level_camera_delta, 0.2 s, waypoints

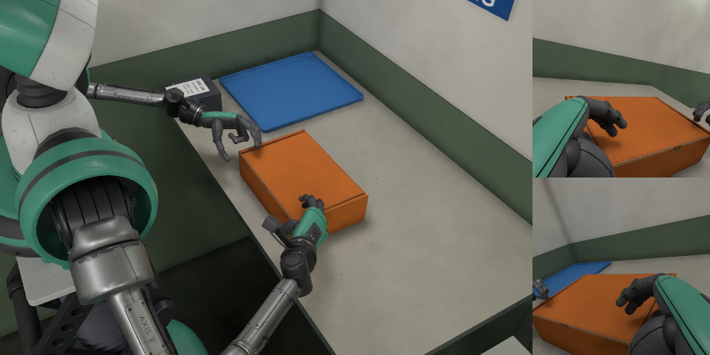R 46 852 804, -38 52 76, 78 -27 57, 64, tips 15 6 124, 23 87 125, 6 85 125, -10 40 66, -22 39 60. L -70 852 1021, 42 52 -75, -91 27 -32, 65, tips 14 -6 124, 24 -87 126, 6 -86 125, -10 -40 66, -21 -39 60. Base. Camera 957, -1 68 73, 100 1 0

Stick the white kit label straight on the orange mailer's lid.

R499467490500500500501t500500500i500499500m500502500r500500500l500500500 L491468504500500500501t500500501i500501500m500499500r500500500l500500500 B500500500
